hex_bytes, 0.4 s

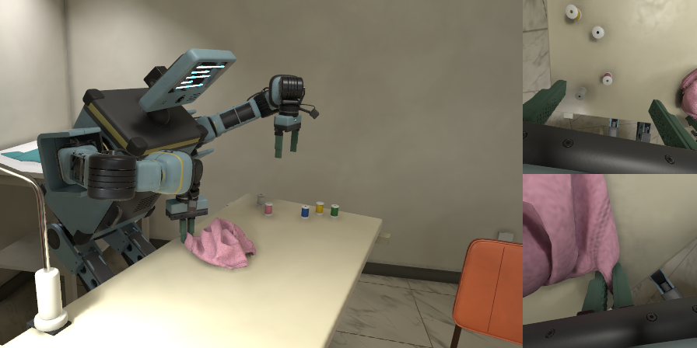R -190 531 1159, 0 100 1, -85 1 -53, 9. L 99 306 1395, 0 100 0, -47 0 -88, 110. Base. Camera 1303, 1 27 96, 100 -5 0

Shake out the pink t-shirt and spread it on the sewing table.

8187F47D37FF816802FC4800800800800800800000800800800
